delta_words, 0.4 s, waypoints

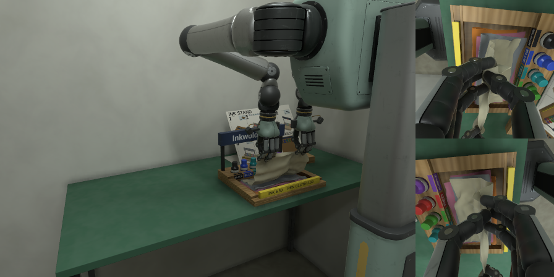R 366 337 1019, -2 100 4, 42 5 -91, 0, tips 0 1 141, 23 3 144, 0 15 148, -23 4 144. L 206 336 949, -3 100 5, -42 -6 91, 0, tips 0 7 145, 23 5 144, 0 -9 148, -23 1 144. Base. Camera 490, -1 26 97, 100 3 0

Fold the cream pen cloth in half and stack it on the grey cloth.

R right 2 up 4 near 4 tipaway 0t500507496i500501500m500488496r500499499 L right 2 up 4 near 4 tipaway 0t500485492i500501499m500515494r500502499 B500499500
